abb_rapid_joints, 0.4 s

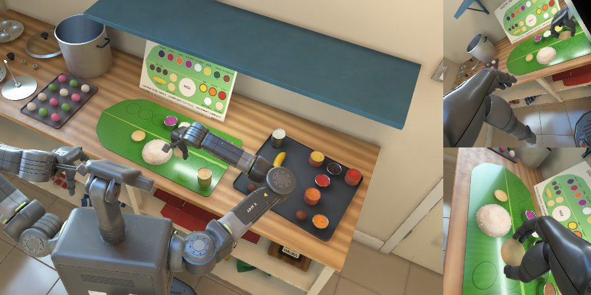R joints 98 43 -77 114 73 -70 36, 501 -84 118, 0 1 -100, 80 60 1, 52, tips 15 12 124, 23 79 125, 7 79 125, -10 42 59, -22 40 54. L joints 153 49 -65 136 126 -107 94, 225 158 324, 0 0 -100, -100 0 0, 96, tips 15 12 123, 21 -106 124, 4 -106 125, -13 -107 122, -28 -104 102. Torso joints 184. Base. Camera -357 -304 1307, 60 5 -80, 11 -99 3
T_ROB_R: MoveAbsJ [97.5,43.3,-77.1,113.7,72.7,-70.1,35.7], vmax, fine, tool0;
T_ROB_R: g_MoveTo 51.7;
T_ROB_R: Set_thumb [14.8,12.4,124.4];
T_ROB_R: Set_index [23.4,78.9,125.3];
T_ROB_R: Set_middle [6.7,79.3,124.8];
T_ROB_R: Set_ring [-10.0,41.6,58.9];
T_ROB_R: Set_little [-21.6,40.4,54.0];
T_ROB_L: MoveAbsJ [153.4,49.2,-65.2,135.6,126.3,-106.7,94.4], vmax, fine, tool0;
T_ROB_L: g_MoveTo 96.0;
T_ROB_L: Set_thumb [15.1,12.0,123.1];
T_ROB_L: Set_index [21.1,-105.7,124.2];
T_ROB_L: Set_middle [4.0,-106.2,125.3];
T_ROB_L: Set_ring [-12.5,-106.9,121.5];
T_ROB_L: Set_little [-28.1,-104.4,102.2];
Set_torso [184.2];
Set_base [0.0,0.0,0.0];

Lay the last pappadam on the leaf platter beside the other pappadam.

T_ROB_R: MoveAbsJ [98.0,24.6,-79.2,99.9,68.7,-69.6,37.9], vmax, fine, tool0;
T_ROB_R: g_MoveTo 36.9;
T_ROB_R: Set_thumb [14.7,18.8,123.7];
T_ROB_R: Set_index [23.6,76.3,124.5];
T_ROB_R: Set_middle [6.6,76.7,124.2];
T_ROB_R: Set_ring [-10.5,41.2,59.4];
T_ROB_R: Set_little [-21.2,40.4,54.5];
T_ROB_L: MoveAbsJ [153.2,49.3,-65.2,135.7,126.2,-106.5,94.4], vmax, fine, tool0;
Set_torso [185.1];
